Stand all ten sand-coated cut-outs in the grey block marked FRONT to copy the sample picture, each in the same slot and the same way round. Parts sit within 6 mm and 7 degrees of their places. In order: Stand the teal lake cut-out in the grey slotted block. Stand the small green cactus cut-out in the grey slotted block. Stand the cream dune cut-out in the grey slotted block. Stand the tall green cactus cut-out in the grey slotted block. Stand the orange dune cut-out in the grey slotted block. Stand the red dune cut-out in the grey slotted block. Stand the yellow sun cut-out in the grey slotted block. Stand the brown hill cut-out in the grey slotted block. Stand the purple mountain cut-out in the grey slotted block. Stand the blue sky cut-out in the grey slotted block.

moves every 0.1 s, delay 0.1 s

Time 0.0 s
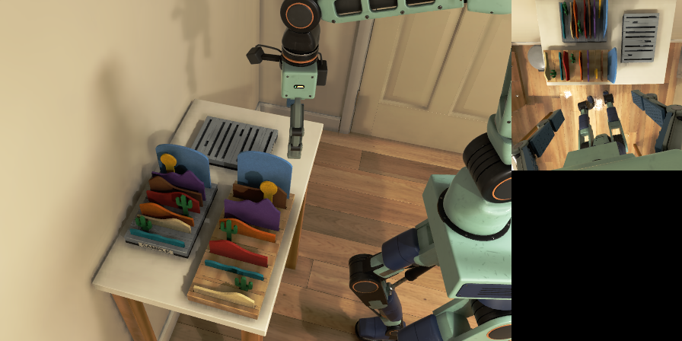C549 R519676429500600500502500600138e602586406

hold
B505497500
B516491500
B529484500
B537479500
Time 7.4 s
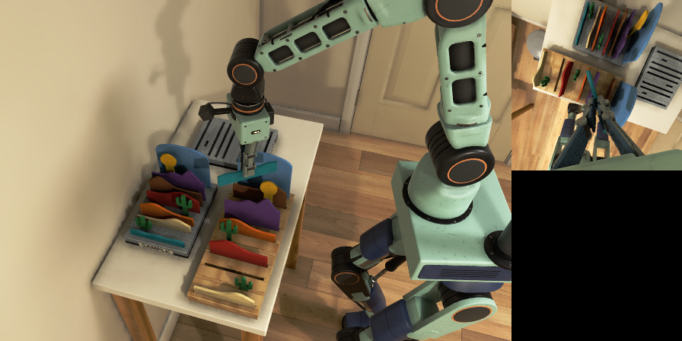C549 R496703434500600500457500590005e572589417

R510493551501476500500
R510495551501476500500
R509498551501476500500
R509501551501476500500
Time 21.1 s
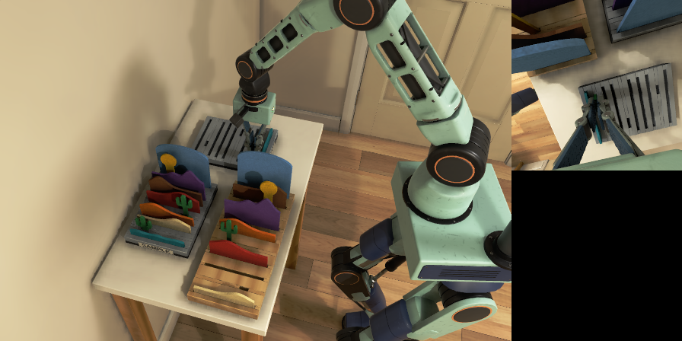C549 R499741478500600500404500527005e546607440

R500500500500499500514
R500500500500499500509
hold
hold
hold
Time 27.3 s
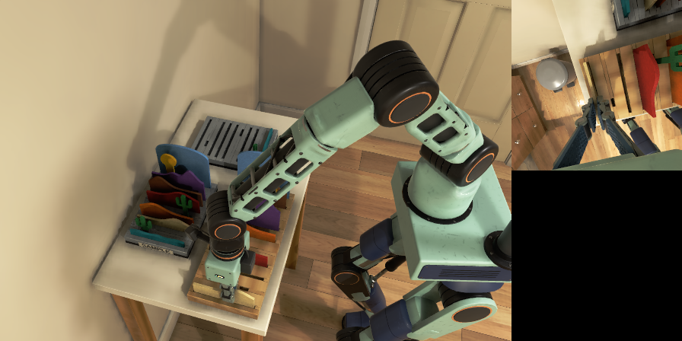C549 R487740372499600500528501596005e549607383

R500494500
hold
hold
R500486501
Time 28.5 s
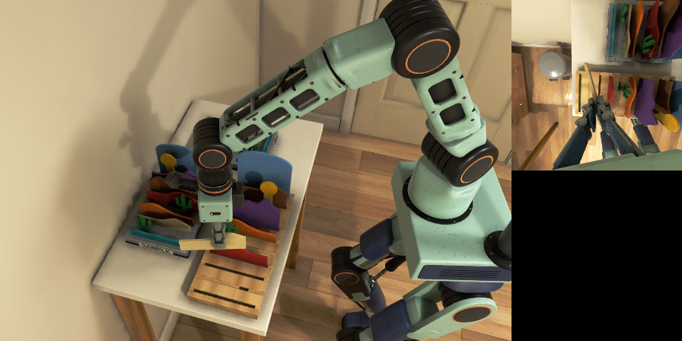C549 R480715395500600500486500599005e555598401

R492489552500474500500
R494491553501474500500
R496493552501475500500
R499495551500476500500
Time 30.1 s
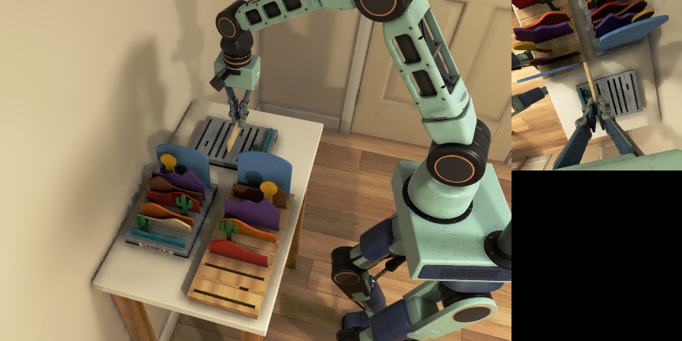C549 R492717483500600499404501527005e553602440

R518535532
R511539519
R504538507
R501532501
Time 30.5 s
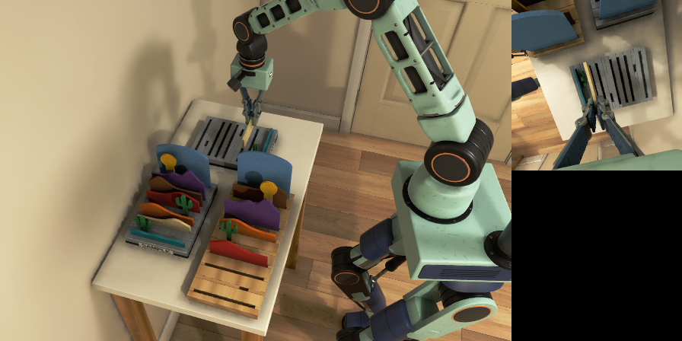C549 R498732494500600498404501527005e549609449

R500522500
R500511499
hold
hold
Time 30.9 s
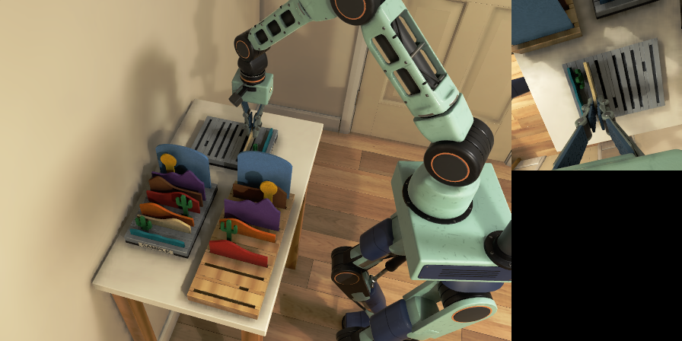C549 R498740494500600499404501527005e547611450

hold
R500502500
R500506500
R500507500
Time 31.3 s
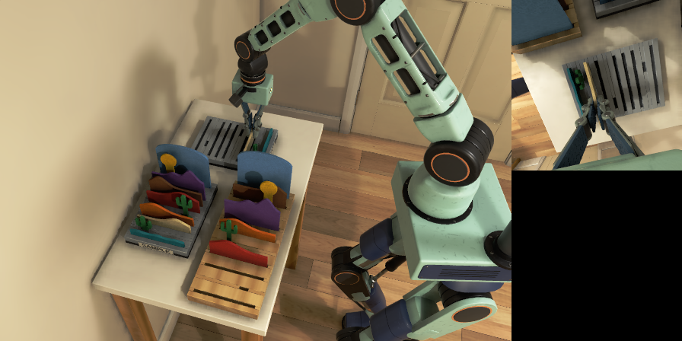C549 R498741494500600499404501527005e546612450

R500507500
R500508500
R499509500
R499508500
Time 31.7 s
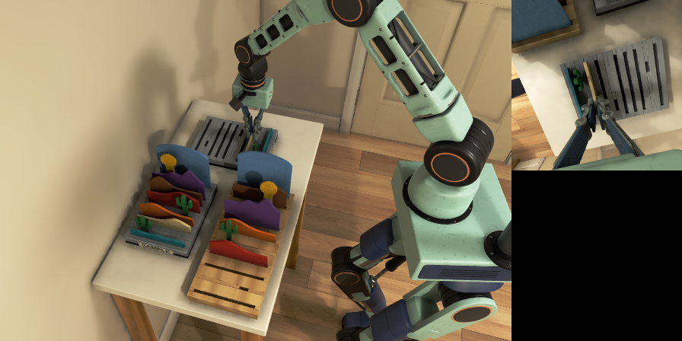C549 R498744494500600499404501527005e545614452

R499505500
R500503500
hold
hold
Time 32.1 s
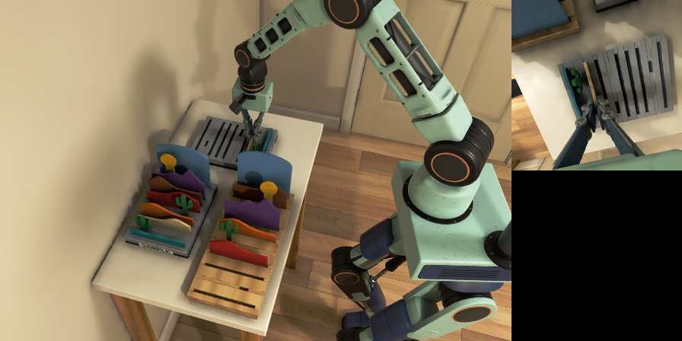C549 R498746494500600499404501527005e544614452

R499501500500500500514
R499501500500500500509
hold
hold
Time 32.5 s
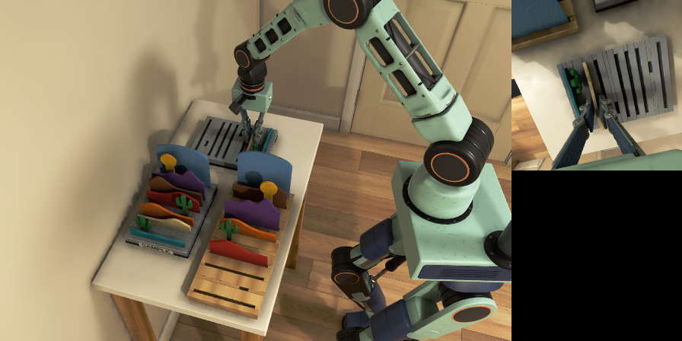C549 R498746494500600499404501527015e544614452

hold
hold
R501486500
R501471500
R500457499500501500500e513481484
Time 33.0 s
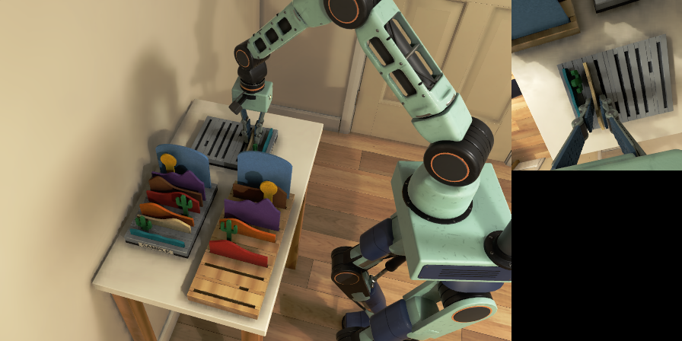C549 R498743494500600499404501527015e547611450

R498453495500503500500
R490458484500514500500
R482465473500525499500
R477475462500533499500
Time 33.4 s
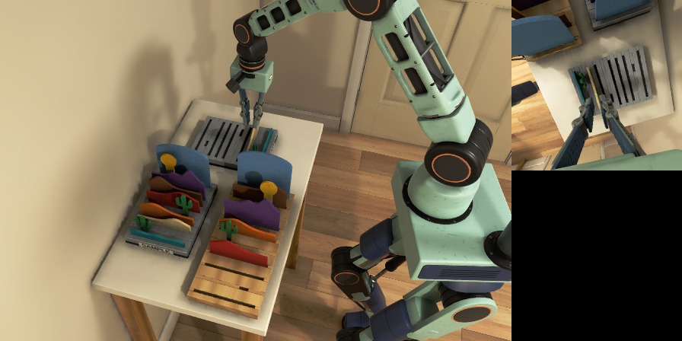C549 R495724490499600499408500540015e551604441

R477482457500536500500
R479488455500537500500
R481491453500537500500
R484494450499537500500
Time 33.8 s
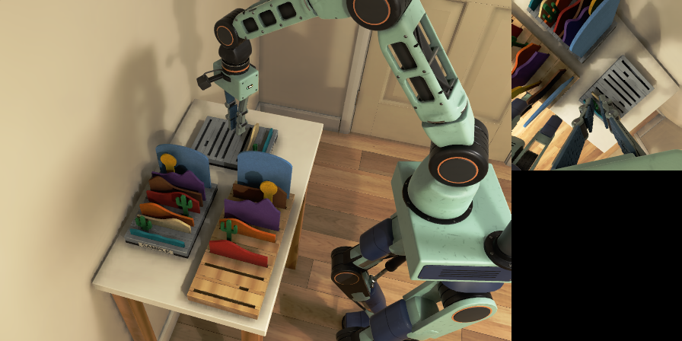C549 R486717471500600500442500582015e549601427

R488496450499535500500
R491498451500533500500
R493499449500531500500
R496501447499528500500
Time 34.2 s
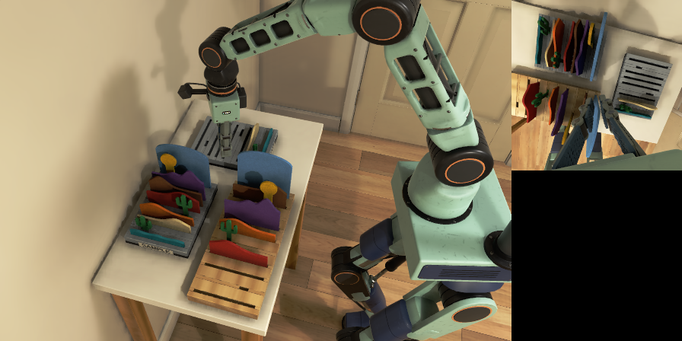C549 R481715449500600501490499599015e550599415

R499503448499525500500e505498473
R502506450500519500500e506498474
R505507450500514500500e507498477
R507509455499508500500
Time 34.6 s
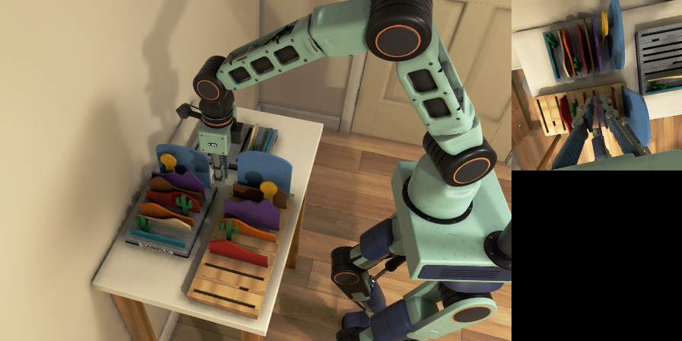C549 R481717427500600501523499597015e553599404

R507511461
R505513473
R503513484
R502508493
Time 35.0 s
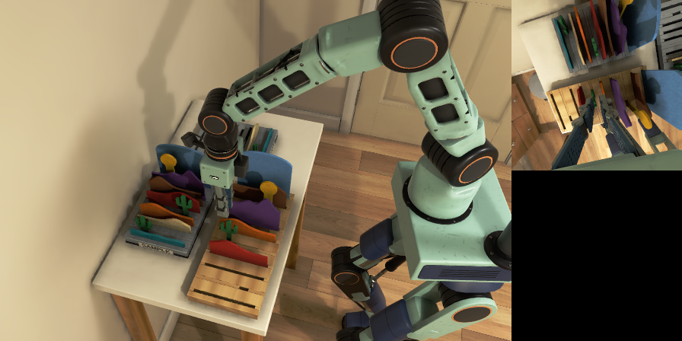C549 R483722412499600501528499596015e553599399

R501503498
hold
hold
R500509501
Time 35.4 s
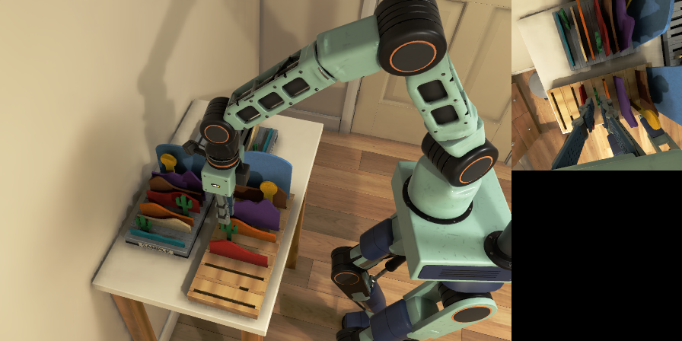C549 R483723411499600500528500596015e553599399

R500518500
R499521498
R499517496
R499513497
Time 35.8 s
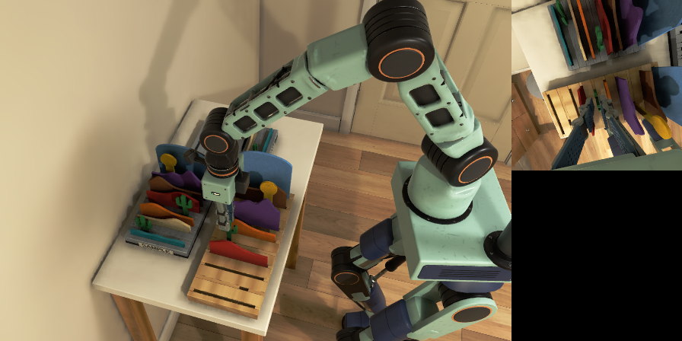C549 R483731410500600500528500596015e549602398

R499509497
R499505498
hold
R500500500
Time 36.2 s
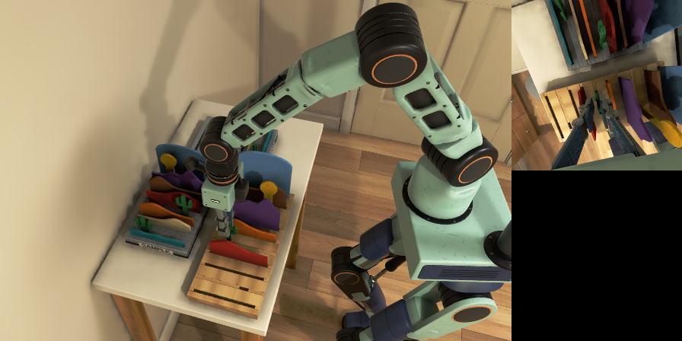C549 R483734409499600500528500596015e547603398

hold
R500500500500500500485
hold
hold
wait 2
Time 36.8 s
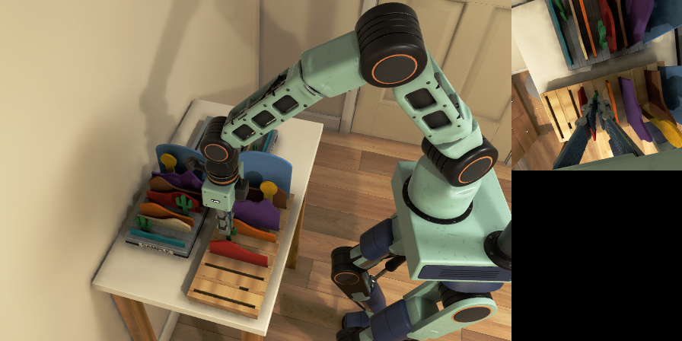C549 R483734409499600500528500596005e547603398

hold
R500499500
R500497500
R500494500
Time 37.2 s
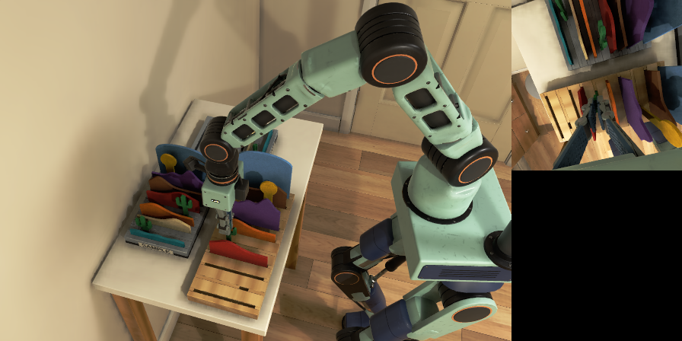C549 R483733409500600500528500596005e548603398

R500490500
R500487500
R500485500
R500485500
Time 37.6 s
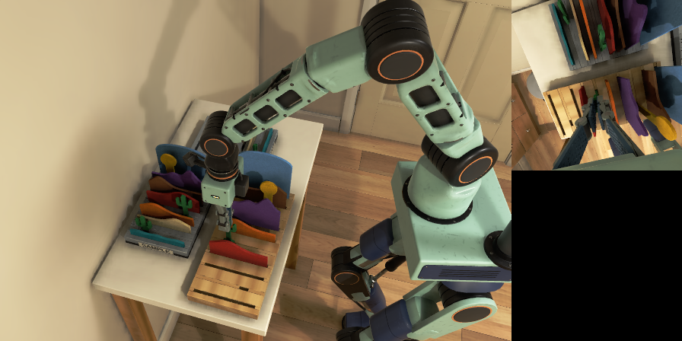C549 R483729409499600500528500596005e551601398

R500490500
hold
hold
R500486500500499500500
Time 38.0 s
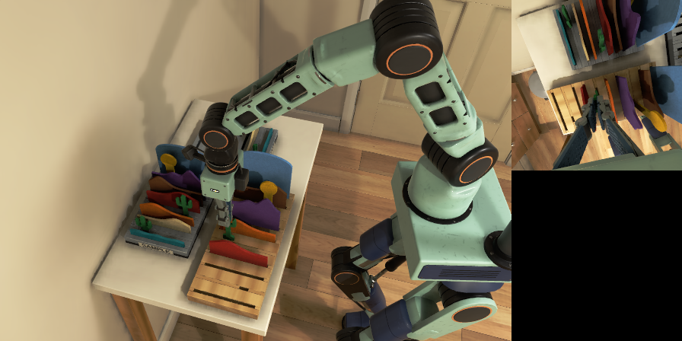C549 R483725409499600500528500596005e552600399

R499471502500496500500
R496463508500484500500
R492465517500470499500
R492476532500462499500
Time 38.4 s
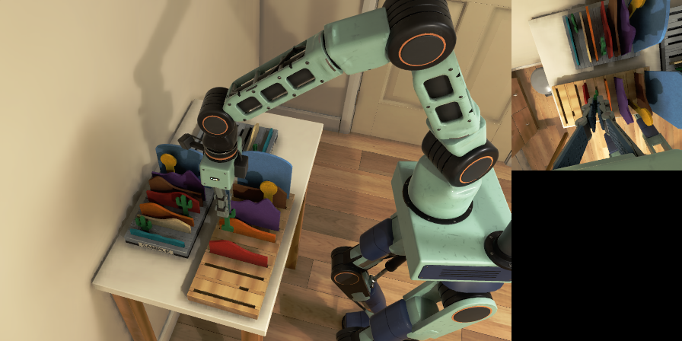C549 R482713412499600500511500599005e557596403

R494488546500459500500
R498498553499463500500
R501502553500469500500
R504504553501474500500
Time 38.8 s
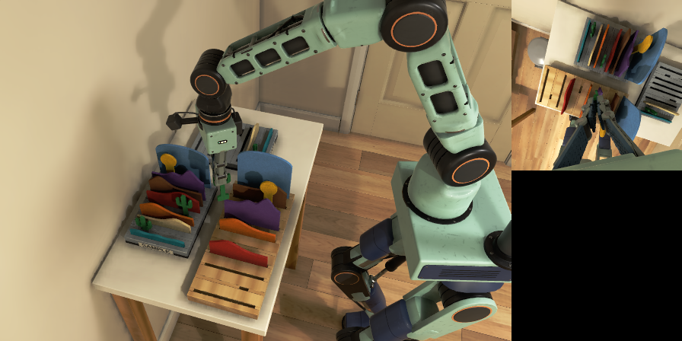C549 R480708431500600499457501590005e555597414

R505505553501476501500e493504519
R505506553500478501500
R506507553501480500500
R507509553501482500500
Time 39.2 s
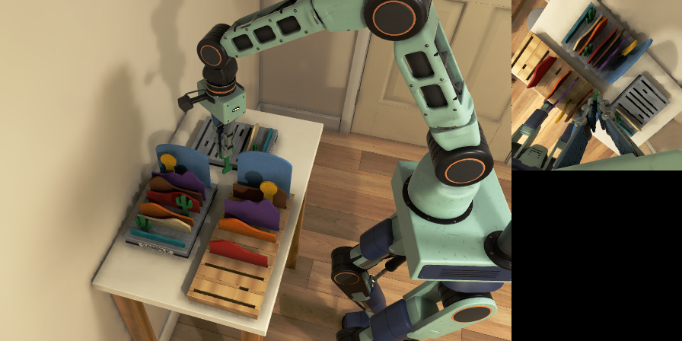C549 R482711454500600499429501570005e552599423

R507509553501482500500
R508510552500483500500
R508511551501484501500
R508513552501485501500
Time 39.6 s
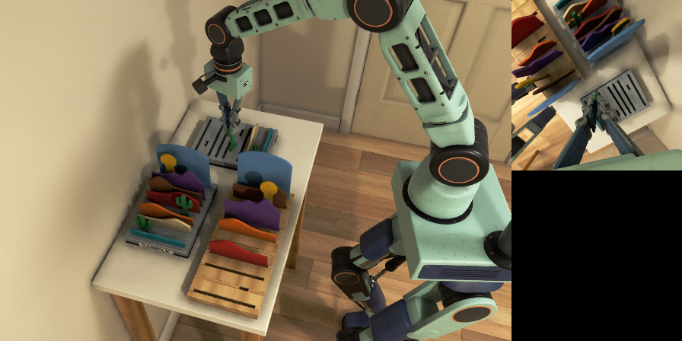C549 R485715476501600498413501549005e549603435

R508515550501486501500
R507517544500489500500
R506518537500490500500
R504518525501493501500
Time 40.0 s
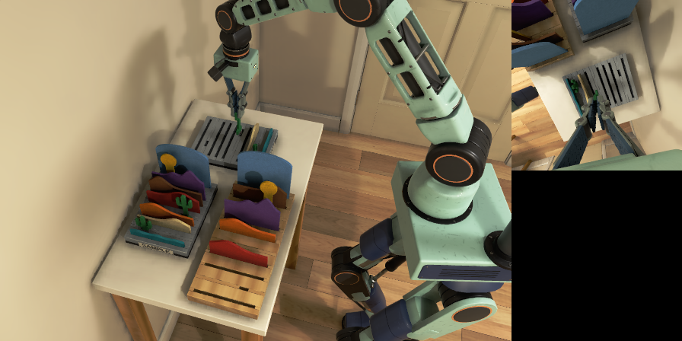C549 R489722497501600498405501532005e546610447

R502516514501496501500
R501510505
hold
R500500500
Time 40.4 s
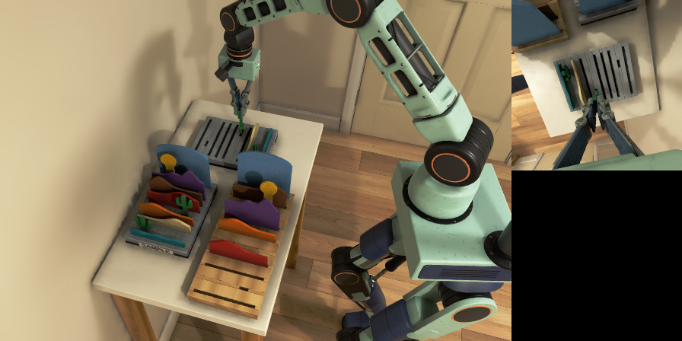C549 R490727502500600499403500526005e545613450

hold
hold
R500503500
R500507499
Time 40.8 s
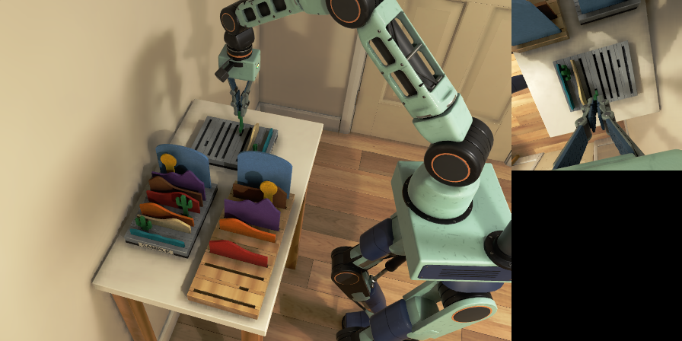C549 R489727502500600499404500526005e545613450

R500508499
R500507500
R500508500
R500509500
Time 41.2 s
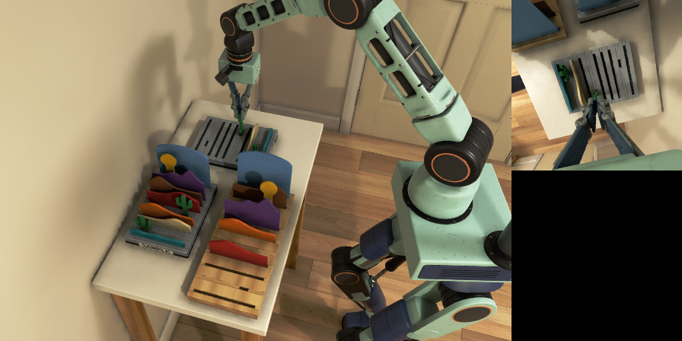C549 R490731502500600499404500526005e544614451

R500508500
R500506500
hold
hold
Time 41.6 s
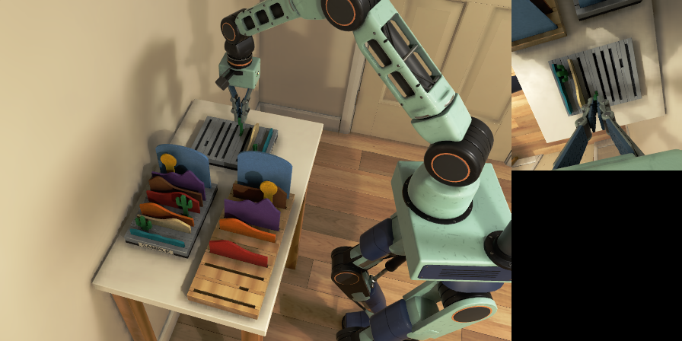C549 R490734502500600499404500526005e543615452

R500500500500500500514
R500500500500500499509
hold
R500500500500500500500
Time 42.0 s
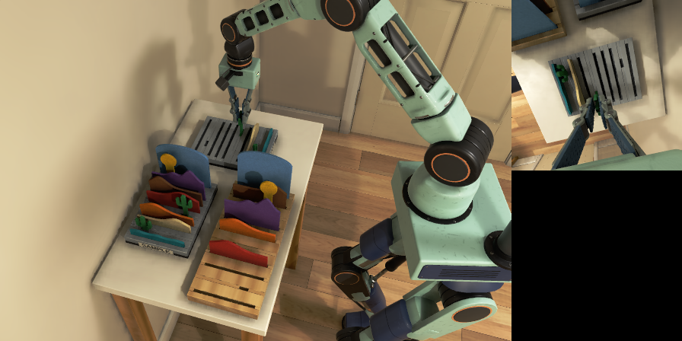C549 R490734502501600499404501526015e543616452

hold
hold
hold
R500486500e502495494
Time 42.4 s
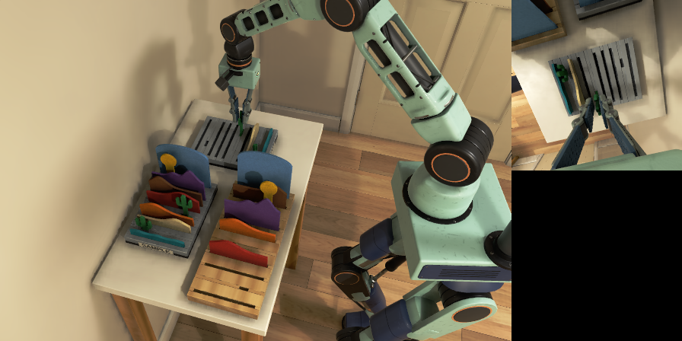C549 R490734502500600499404501526015e543615452

R500470500
R499457499
R500454497500502500500
R496460482500510500500
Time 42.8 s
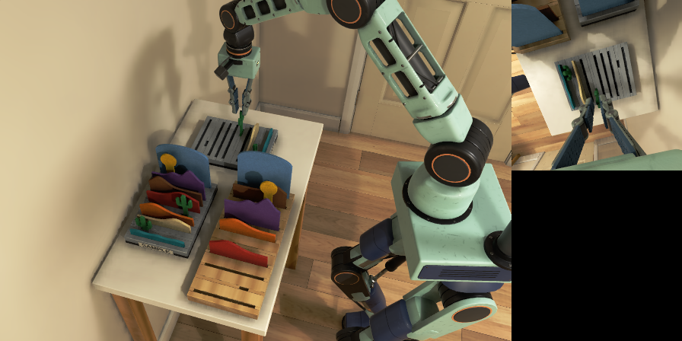C549 R489720502500600499404500527015e548609447

R492473465500519499500
R490486453499525499500
R491495450499528499500
R492500447500530500500
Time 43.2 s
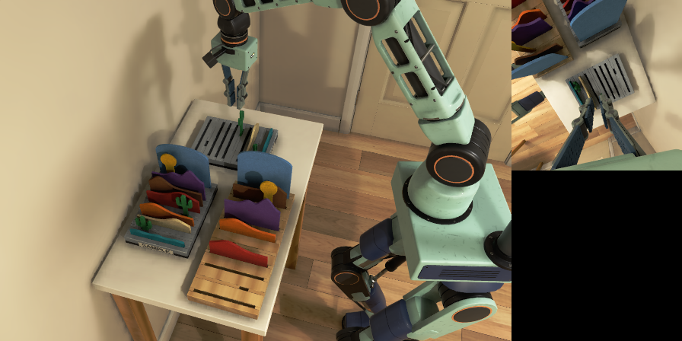C549 R486710486500600499416500554015e550603435

R494503447500529500500
R496505448500528499500
R497507449499528499500e501495471
R499508448499528500500
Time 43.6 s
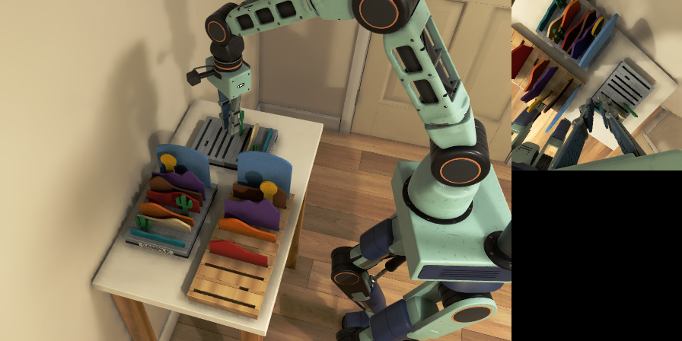C549 R484711463500600500446500584015e551599423

R500510446500529500500
R502512448500528500500
R503515449499527500500
R505517450499526500500
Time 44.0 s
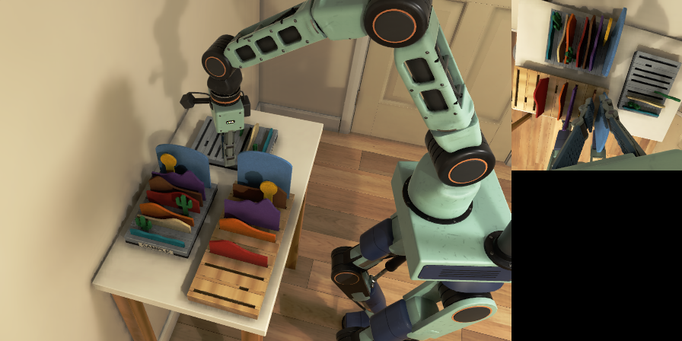C549 R484716441500600500485500599015e553598411

R506520452500525500500
R506523458500522500500
R505525468499517500500
R504524479499511500500
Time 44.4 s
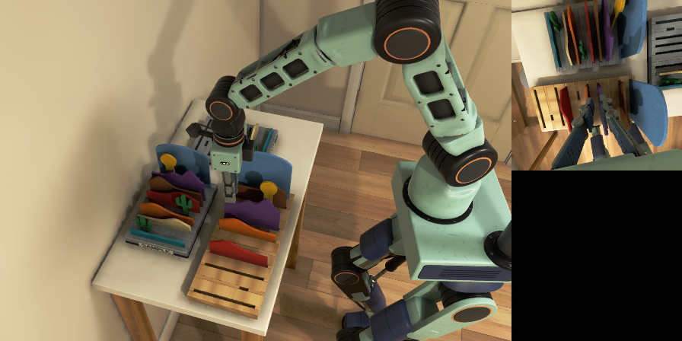C549 R486725421500600501520499598015e552599402

R502518490499505500500
R501510497
hold
R500500500500500500500
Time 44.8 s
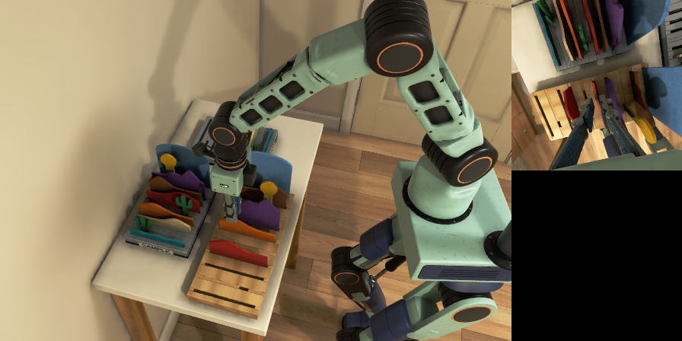C549 R487731417500600500527500596015e550601401

hold
hold
R500509500
R500517500
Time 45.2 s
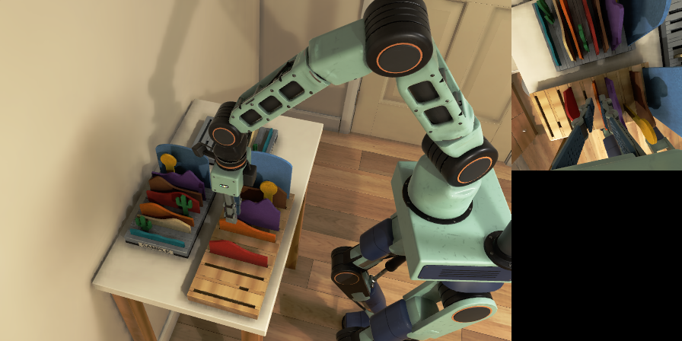C549 R487732417500600500527500596015e549602401

R500518500
R500515500
R500511500
R500509500
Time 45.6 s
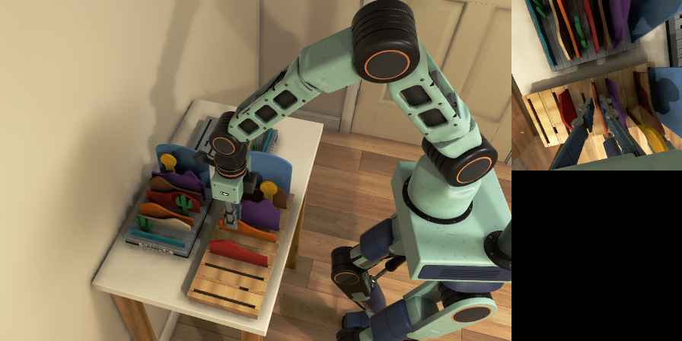C549 R487739417500600500527500596015e545605401

hold
R500501500
hold
hold
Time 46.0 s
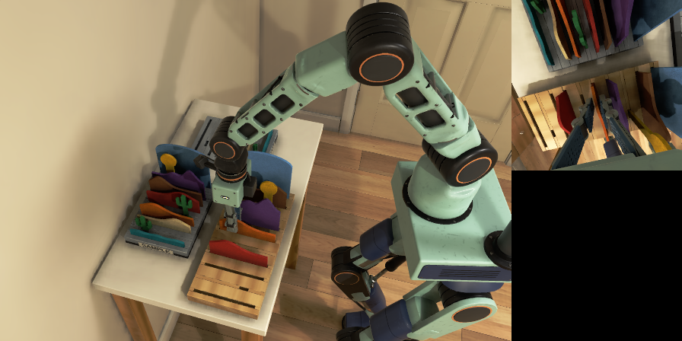C549 R487741417500600500527500596015e544605401

R500500500500500500485
hold
hold
hold
hold
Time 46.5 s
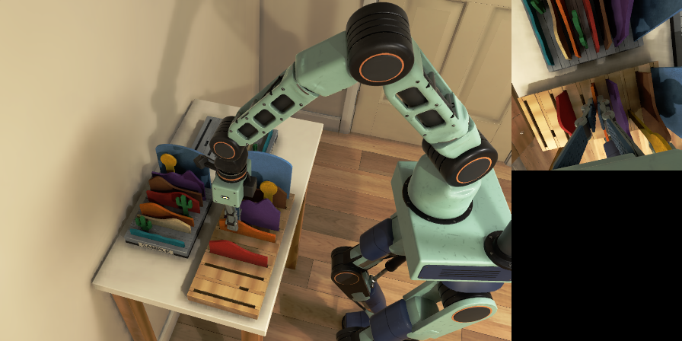C549 R487741417500600500527500596005e544605401

hold
R500498500
R500496500
R500492500
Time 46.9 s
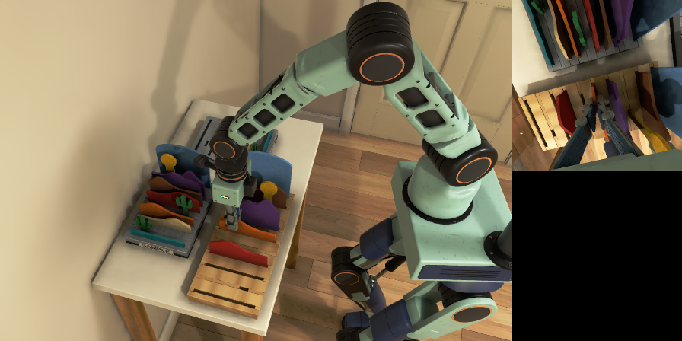C549 R487740417500600500527500596005e545605401

R500489500
R500486500
R500484499e509494496
R500486500
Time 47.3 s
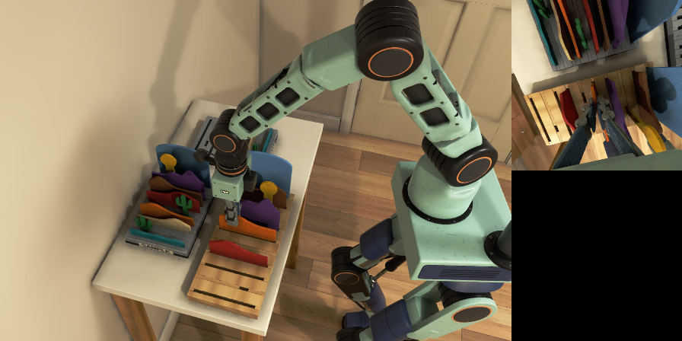C549 R487734417500600500527500596005e548602400

hold
hold
hold
R500485499
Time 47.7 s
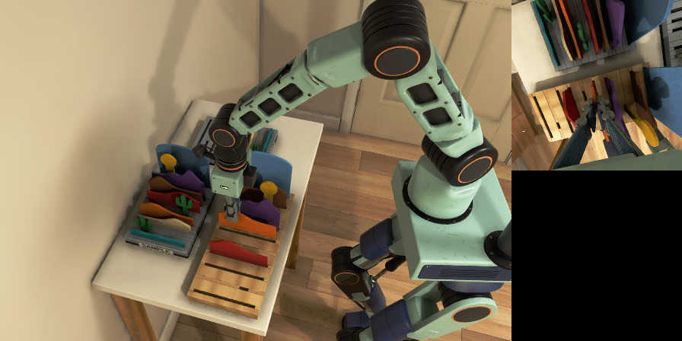C549 R487733417500600500527500596005e549602400

R500469500
R501456501
R501452504500498499500
R500451513500492499500
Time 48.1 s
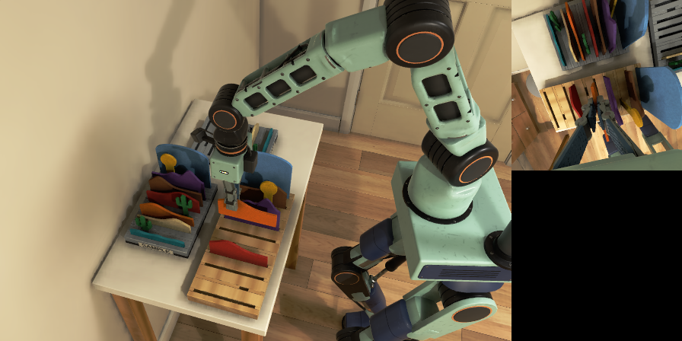C549 R487715418499600500526500597005e559595402

R501455524500484499500
R501464537500476499500
R502475546500470500500
R502486552500465500500
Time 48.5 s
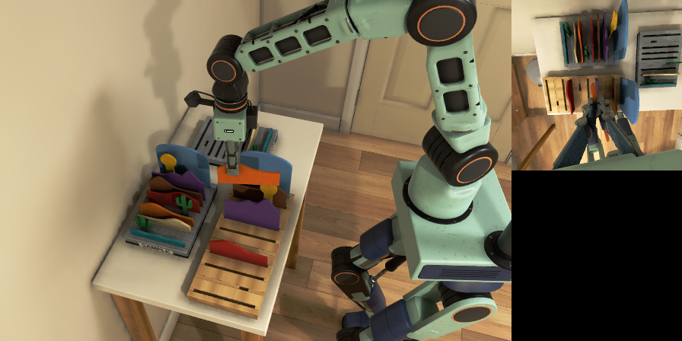C549 R488699432500600500493500600005e565592410

R502494553500464499500
R501501554501464499500
R502507554501463500500
R502512553500464501500
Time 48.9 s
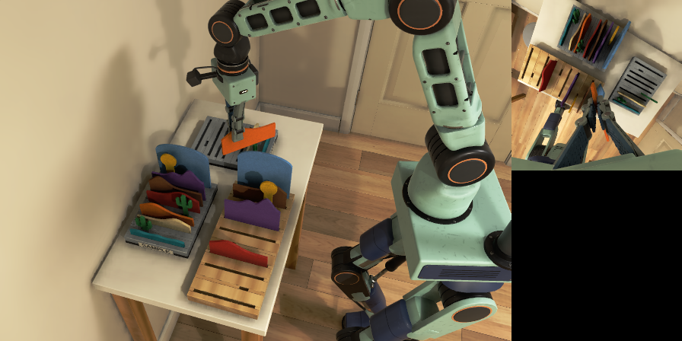C549 R489699455501600499443501582005e560594419

R502517552500464501500
R501525549500466500500
R502531543500470500500e480516524
R501538535500475501500e480517522
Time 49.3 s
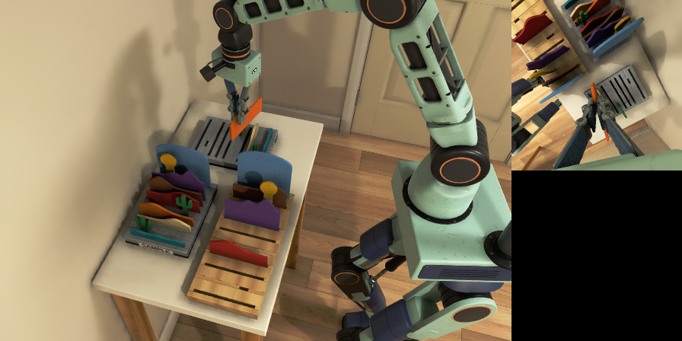C549 R490710477502600498410503544005e552600430

R500543526501481501500
R500545515501489501500
R500542505501496501500
R500533500
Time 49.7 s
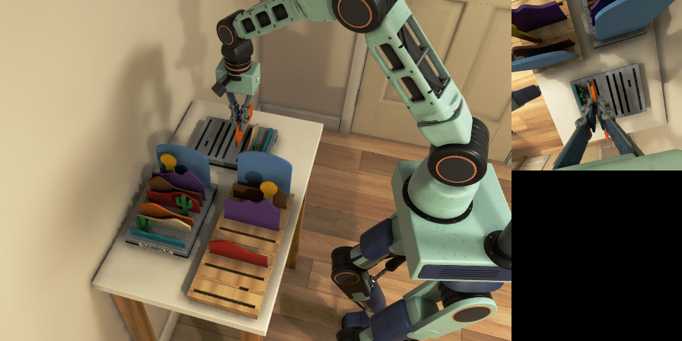C549 R490728484501600498404502527005e544608438

R500523499
R501512499
R500503499
R500500500
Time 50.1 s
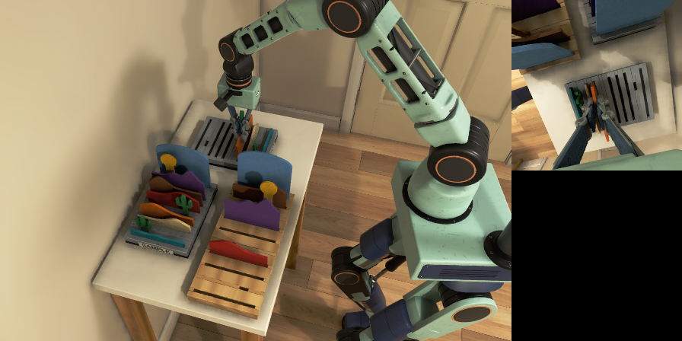C549 R490735484501600499404501527005e542610439

hold
hold
R499503500
R499506500
R499508500
